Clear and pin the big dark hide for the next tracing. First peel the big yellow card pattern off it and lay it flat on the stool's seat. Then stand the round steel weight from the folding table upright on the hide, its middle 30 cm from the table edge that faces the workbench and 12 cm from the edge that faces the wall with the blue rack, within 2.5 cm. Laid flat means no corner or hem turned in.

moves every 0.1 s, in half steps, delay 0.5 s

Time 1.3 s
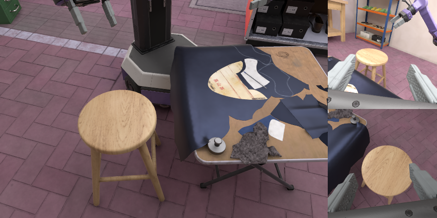C550 R449606422536573442427483434094e394618510 L571611477415507448448499585094e628559574

hold
R513506494497496501500 L497510501504496498500
R536514485493490503493 L490526501509490494500
R563524471489482507500 L483546501515484488500
R585532461485476512495 L477562500520478484500
R600540454483472513500 L474572500524474480500
R608542452481468512496 L473578502525472478500
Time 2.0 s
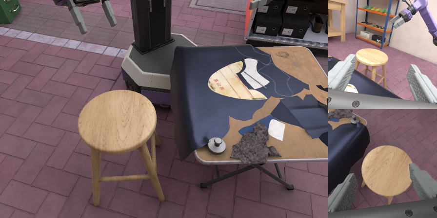C550 R449606422536573442427483434094e394618510 L571611477415507448448499585094e628559574

R609542450481468512500 L475578503525472478500
R610542453481468512496 L475580503525472478500
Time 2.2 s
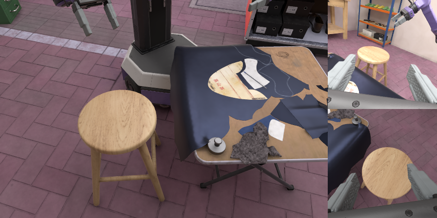C550 R453608420537572441429481432087e394618509 L569614477417511445445498583094e628559574

R599540458481472512500 L475572503523474482500
R583534465483474508500 L475562506521480485500
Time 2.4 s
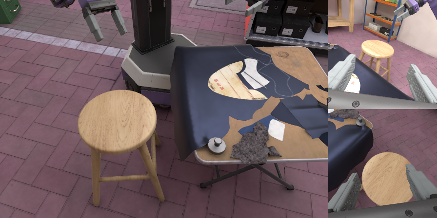C550 R461611417539571441436475427083e393617504 L567620477422519440439496579094e628558574

R570528471486478508500 L483550508518482486500
R568526474486480508495 L487550509517482485500
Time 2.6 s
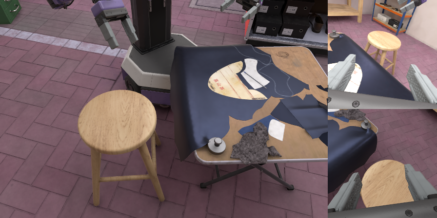C550 R471615412542569441445468423079e393614498 L565627477429529435431494573094e628559574

R582532474485476509500 L489560507521478482500
R599540474481468512495 L482570506523474482500
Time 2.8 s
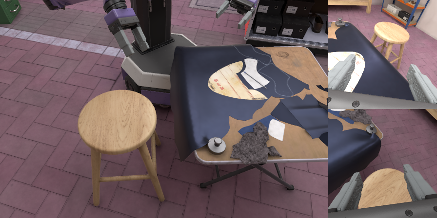C550 R481619408545568442454461420075e393611489 L562634477437538432425493566094e629562574

R607544480480466513500 L476574504524470480500
R605546490477464514496 L478578505523470479500
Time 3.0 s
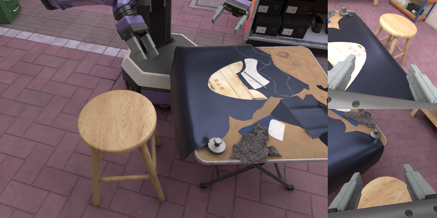C550 R489622404547566442461456419075e394607483 L560639478443546431421493561094e632572576

R601544504477464514500 L480582506521474482500
R598544517480464513495 L484586507517480485500
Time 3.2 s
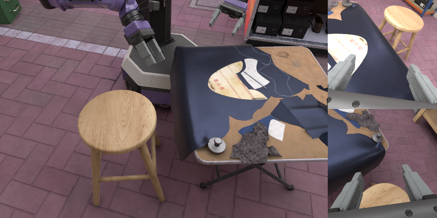C550 R495625402549565442468452419070e396603477 L558644478450552431417494556094e633585580

R595544529480464513500 L491580504511488490500
R594544538480464513495 L496566502
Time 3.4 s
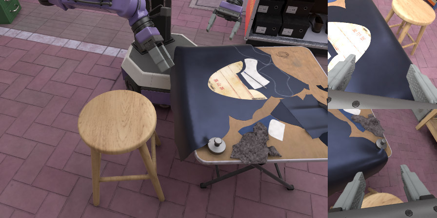C550 R504629399553564443478446419065e399596469 L557651479459561432413495548094e633592578

R590544549480464513500 L499552502
R587542557480464513495 L499538502500500500500
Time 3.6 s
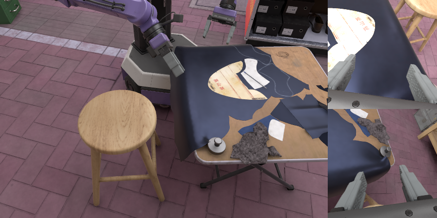C550 R512632399555562444487441421061e404585460 L555656479467566433409497541094e632597572

R584540566477464514500 L500522500
R582540572477464514495
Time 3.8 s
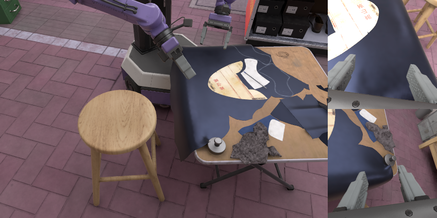C550 R523637400559561447501434425056e412577453 L553666480476572435406500534094e630602566

R580540576479464515500e579510472
R577542577480464513495e583510476
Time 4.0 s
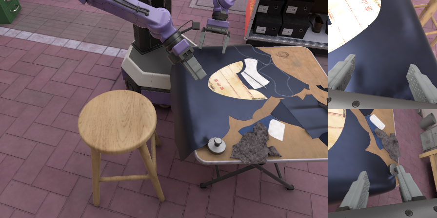C550 R531641404562561450513429430051e420573448 L553672480478573436405500532094e629605563

R576540578480464513500e587508481 L502508501
R575544573480464513497
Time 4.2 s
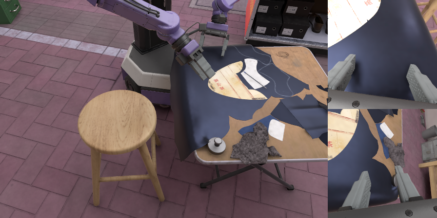C550 R539645409565560453523426437046e428572444 L552675480478573435405500533094e628607563

R571554561483470513500
R561566545487476509500
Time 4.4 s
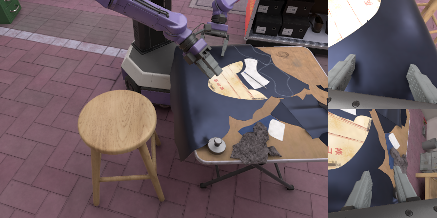C550 R547649416567560456534423446041e436572441 L552675480478573435405500533094e628607563

R545568523492486505500
R528564504
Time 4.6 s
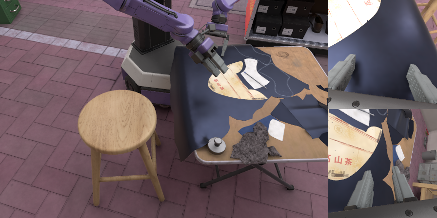C550 R554652423569560460543421456036e444573438 L552675480478573435405500532094e628607563

R513552494
R503540495
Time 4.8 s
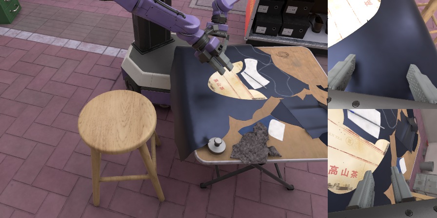C550 R561656430571561464551421466033e453573437 L552675480478573435405500533094e628607563

R501522498
hold
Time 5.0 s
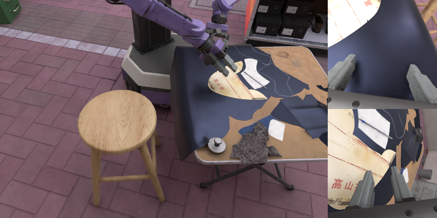C550 R565661433571561466555421472033e462576436 L552675480478573435405500533094e628608563

hold
hold
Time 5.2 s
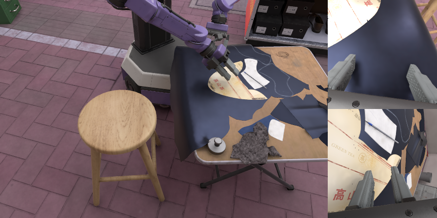C550 R568667434572561467556421475033e466580436 L552675480478573435405500533094e628608563

R474504496500506500500 L502512501
R447504495500510500500 L502516501
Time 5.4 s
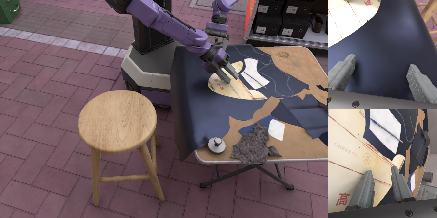C550 R569672434572561467556421474032e467584436 L552675480478573435405500533094e628608563

R424504493502516501500
R415504492502518501500
R413504493502518501500
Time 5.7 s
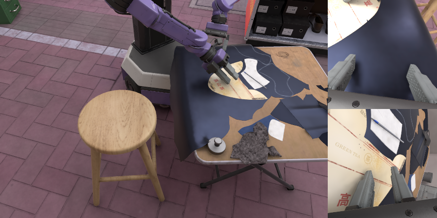C550 R569672434572561467556421475032e467584436 L552675480478573435405500533094e628608563

R410504493500518500500
R408504492500518500500
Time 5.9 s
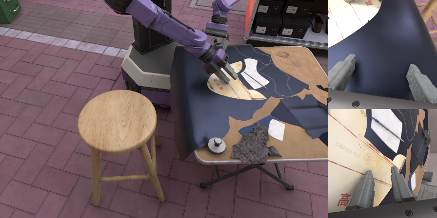C550 R567672433571561465555421474032e467584436 L552675480478572435405500533094e628608563

R411504492502518501500
R423504492502516501500e432508514
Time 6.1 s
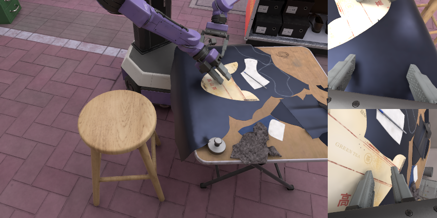C550 R560672433570561462554421471032e462584436 L552675480478572435405500533094e628608564

R435502495502512501500
R452486498500506500500
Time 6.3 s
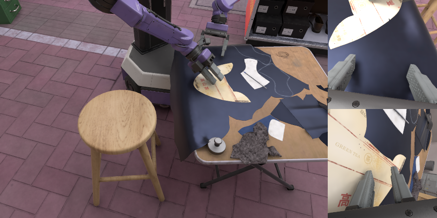C550 R552672432568561459552421468032e456584436 L552675480478572434405500533094e628608564

R460470501498500496500
R457468501491492487500
